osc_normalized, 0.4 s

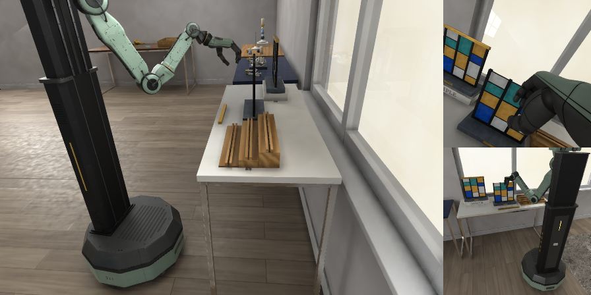R 555 429 1104, 30 26 -92, 93 13 34, 35, tips 19 29 148, 27 83 150, 5 84 150, -16 84 145. Base. Camera 874 -1091 1381, -23 86 -46, 97 23 -5

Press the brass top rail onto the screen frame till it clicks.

[-0.217, -0.075, -0.499, 0.063, 0.009, -0.052, 0.39, 0.000, 0.000, 0.000, 0.000, 0.000, 0.000, 0.000, 0.000, 0.000, 0.000, 0.000, 0.000, 0.000, 0.000, 0.000]
